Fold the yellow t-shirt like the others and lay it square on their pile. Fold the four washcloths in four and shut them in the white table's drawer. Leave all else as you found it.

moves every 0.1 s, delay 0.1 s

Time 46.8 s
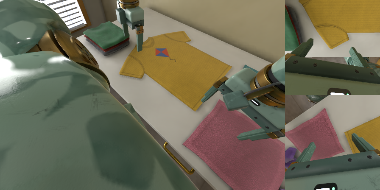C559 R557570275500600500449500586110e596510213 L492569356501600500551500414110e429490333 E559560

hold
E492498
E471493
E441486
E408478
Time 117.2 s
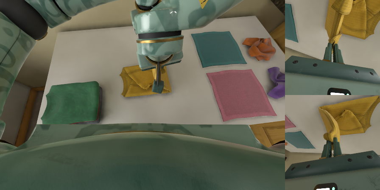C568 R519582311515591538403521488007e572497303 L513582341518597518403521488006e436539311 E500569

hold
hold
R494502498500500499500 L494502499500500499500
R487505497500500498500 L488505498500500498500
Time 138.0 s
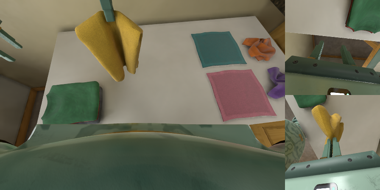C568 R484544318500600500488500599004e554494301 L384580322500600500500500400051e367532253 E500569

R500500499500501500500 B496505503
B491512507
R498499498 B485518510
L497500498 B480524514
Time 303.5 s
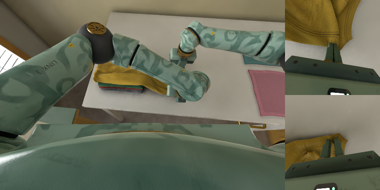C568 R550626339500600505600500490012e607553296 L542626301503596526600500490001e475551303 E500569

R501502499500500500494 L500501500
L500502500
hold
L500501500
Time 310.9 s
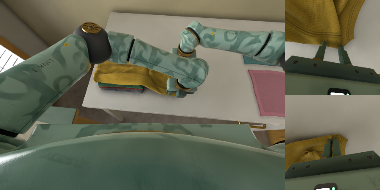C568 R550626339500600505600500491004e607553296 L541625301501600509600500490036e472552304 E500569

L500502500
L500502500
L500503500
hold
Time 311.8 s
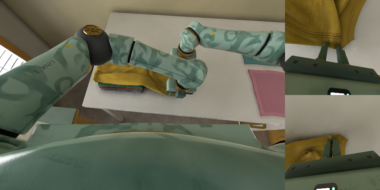C568 R550626339500600505600500491004e607553296 L541626302501600508600500490026e472553304 E500569

L500501500500500500490
L500502499500500500490
L500502500500500500492
hold
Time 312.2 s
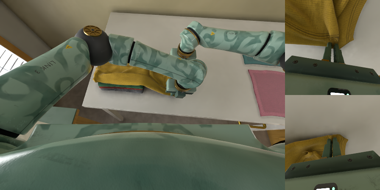C568 R550626339500600505600500491004e607553296 L541627302501600508600500490007e473553304 E500569

hold
L500502500
hold
hold
hold
hold
hold
L500503500
hold
L499502500
hold
hold
L500502500
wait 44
R503499499 L502498500
R506495499 L504494500
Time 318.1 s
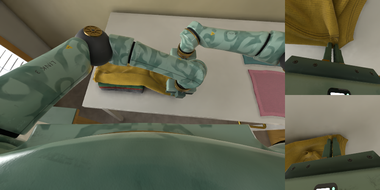C568 R551625339500600505600500491004e608552296 L542627302501600508600500490007e473553303 E500569

R508490499500501500500 L508488499500500501495
R510485499 L511483498
R512482499 L512482498
R512482499 L512483498
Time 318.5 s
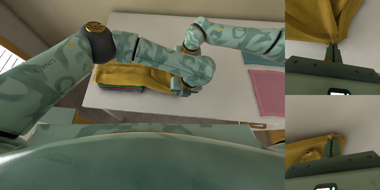C568 R555620339500600506599500490004e611549294 L546620301500600508600501490002e477549303 E500569

R512483498 L512482498
R511482498 L511482499
R509485499 L508486498
R505490499 L505490499
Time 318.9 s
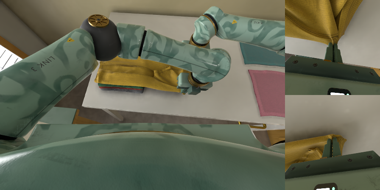C568 R559613338500600505599500490004e615545291 L550614301500600508600501490002e480545302 E500569

R502495500
L501498499
hold
hold
hold
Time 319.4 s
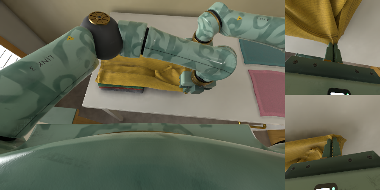C568 R560612338500600505599500490004e616544291 L551612301500600508600501490002e481544301 E500569

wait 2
R506497499 L506495499e502514495
R511493498500499500500 L510490499500500499500e503539488
R507482499 L505481500e500531491
R498472500 L497473502e497502501
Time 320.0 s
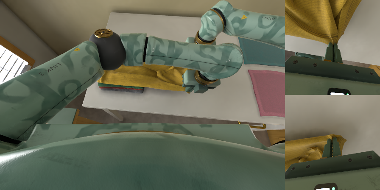C568 R563608338500600505600500490004e617542290 L553608300501600508599500490002e481554298 E500569

R492466501 L493468502501500500500e496485507
R490466501 L492469501e494480509
R489467502 L490470501e492479510
R486468502 L486471501e489479510
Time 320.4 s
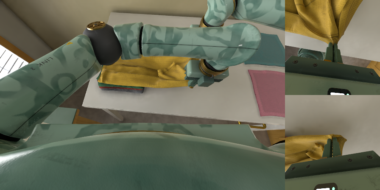C568 R559594339500600505600500491004e616535292 L550595301501600509599500490002e479547302 E500569

R483469502 L484471501500500500500e486480510
R481470502 L482472502
R479472502 L480474502
R477473503 L478476503
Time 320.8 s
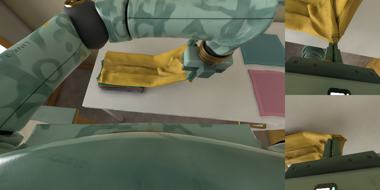C568 R551581339500600505600500491004e611529296 L543583302502600509600499490002e472538306 E500569

R475475503 L477477503
R474477503 L475479503
R472479502 L473481503e476486507
R471482503 L472483503e475489506
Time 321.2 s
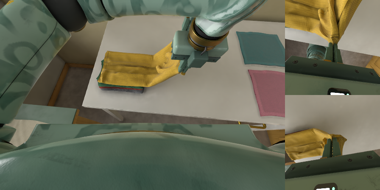C568 R540571341500600505600500491004e602523301 L532574303502600509600499490002e462531310 E500569

R469484504 L471485503e473490505
R468486503 L471487503e471490504
R467489503 L470490503e470492503
R467491503 L468492504500500501500e469494502
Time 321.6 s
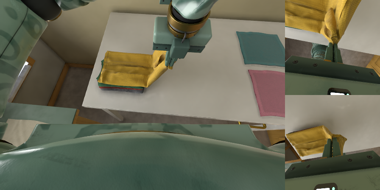C568 R526566342500600505600500491004e590519306 L520568304502600509600499490002e450527312 E500569

R466495503 L468495504e468497501
R467497503 L469497503e469500500
R473499502 L475499503
R482499501 L483500502
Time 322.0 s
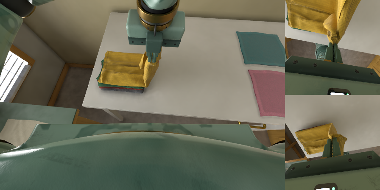C568 R513564344501600505600500491004e577518309 L507567306501600509600499490002e437526312 E500569

R491499501 L492500500
hold
hold
L500499500
hold
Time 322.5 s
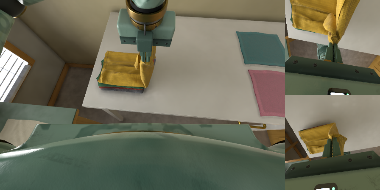C568 R510564344500600505600500491004e575518310 L505567306501600508600500490002e435526311 E500569

R502500499500501500500 L501499499 B500500501
R504500499 L503500499501501500500 B500500503
R506499499500501500500 L505500499 B500500506
R508499498500502499500 L506500499500502500500 B500500509
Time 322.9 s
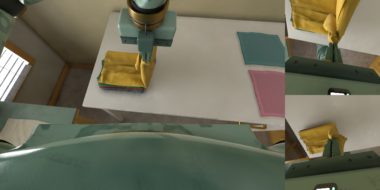C568 R512564344500600505599500489004e576518310 L506567306501600509599500489002e436526312 E500569

R511499498500502499500 L507499499500503500500 B500501511
R513500498500503500500 L509499498500503499500 B501501513
R515500498500503500500 L511499498500503499500 B501501516
R517500498500504500500 L513500498500503500500 B501501518
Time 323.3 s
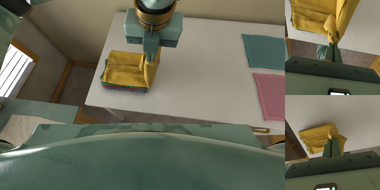C568 R517564343501600505599500485004e581518309 L510567305502600509599500485002e440526312 E500569

R519499496500504500500 L514500497500504500500 B500501520
R520499495500504500500 L514499496500504500500e515504500 B500501521
R521499495500504500500 L515499496500505500500 B500501523
R522499496500505500500 L516500497500505500500 B501501523
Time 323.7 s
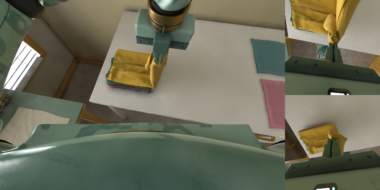C568 R526564342501600505598500479004e589519307 L516567305502600509598500479002e446527312 E500569

R522500495500505500500 L516500497500505500500 B501501523
R522500495500505500500 L516499496500504499500 B501501523
R521499494499504500500 L515499495500504499500 B501501524
R520499493499504499500 L515499495500505500500 B501501523
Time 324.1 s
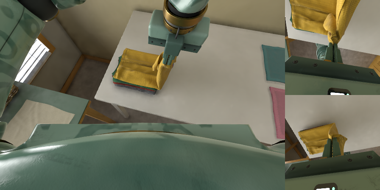C568 R535564340501600505596500473004e598519303 L523567303503600508596500473002e452528312 E500569

R519499493500504499500 L514499496500505500500e516504498 B500501521
R519499494500504500500 L513499496500504500500 B500501520
R517499494500504500500 L512500495500503500500 B500501519
R515499494500504500500 L511500495501503500500 B501501517
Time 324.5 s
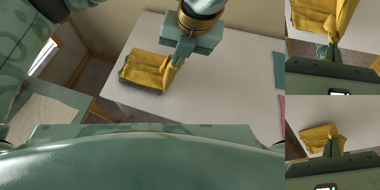C568 R543564337502600504594500467004e604519299 L528567302503600508594500466002e458529311 E500569

R513500495500503500500 L509500496500503499500 B501501515
R511499496500502500500 L508499497500503499500 B500501513
R508499497500502500500 L506499497 B500501510
R506499497 L504499497500501500500 B500500507
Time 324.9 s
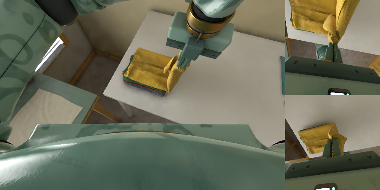C568 R548564336502600504593500463004e609520297 L532567300504600508593500463002e462529310 E500569

R504500498 L503500498 B500500504
R502500499
hold
hold
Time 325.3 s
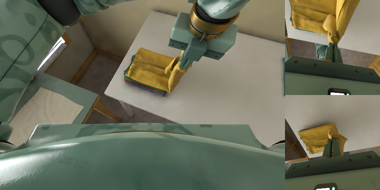C568 R549564335502600504593500463004e610520296 L533567300504600508593500462002e463529310 E500569

hold
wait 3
R492500502 L493500502
R483501506 L484501506
R473503510 L475503510
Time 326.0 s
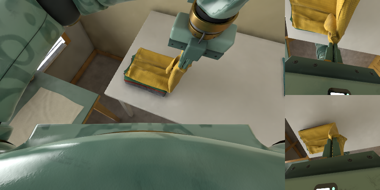C568 R547564336502600504593500463004e606520298 L531567301504600508593500462002e459529311 E500569

R467506513501500500500 L470505512500500501500
R466510514 L469509513e470512504
R468514513 L469513513e470518502
R470517512 L471517513
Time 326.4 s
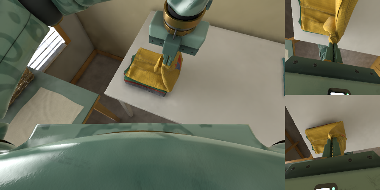C568 R534568341502600504593500463004e594522305 L519570306503600508593500462002e446534312 E500569

R470519512 L472519512
R472522511 L474521511
R473524511 L476522510
R475525510 L478524509e478526494
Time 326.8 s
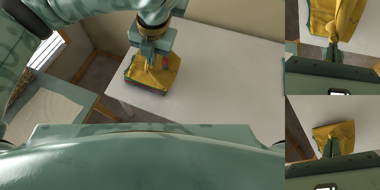C568 R521577347502600504593500463004e582527310 L507579311503600508593500462002e434543311 E500569

R477527509 L479525508e480528492
R479529508 L481526507500499500500e481527491
R481531506 L483527507e483527490
R484533505 L486530506e486528488
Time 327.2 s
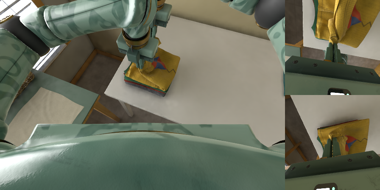C568 R512589351502600504593500463004e572535312 L498590315503600507593500463002e426555307 E500569

R488532505 L488530505e489528487
R492526503 L491525502
R495519501 L495518501
R498509501 L498509500
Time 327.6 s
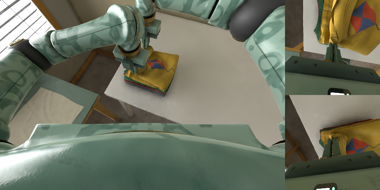C568 R507602353502600505593500463004e566542311 L493602316503600507593500462002e423564302 E500569

R499502500
hold
hold
hold
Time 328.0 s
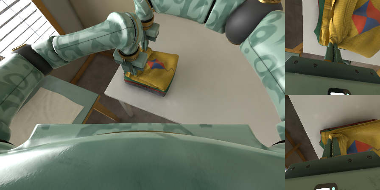C568 R506603353502600505593500463004e566542311 L493603317503600508593500462002e422565302 E500569

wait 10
R500494499500500500516 L500494500501500500518
R501488499 L500488500
R503482498 L503483500502500500500
R507481495 L507481499502500499500
